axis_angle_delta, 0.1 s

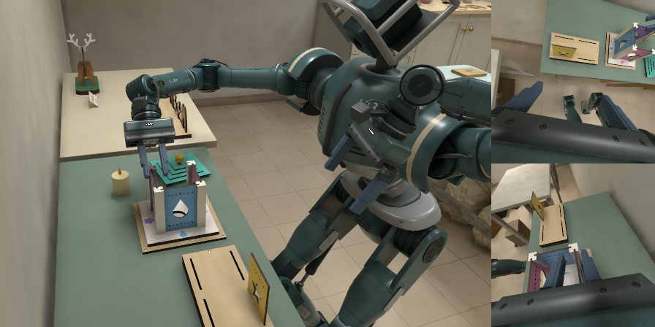R 530 -133 161, 13 76 -64, 99 -17 0, 30. L 296 211 271, 39 -20 -90, -29 -95 9, 110. Base. Camera 774 667 671, -44 -74 -50, -87 48 6

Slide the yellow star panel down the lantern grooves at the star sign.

right position: -1.4 5.0 1.0; rotation: -0.91 0.27 0.32 0.3
left position: 0.0 0.0 0.0
base: 0.0 0.0 0.0
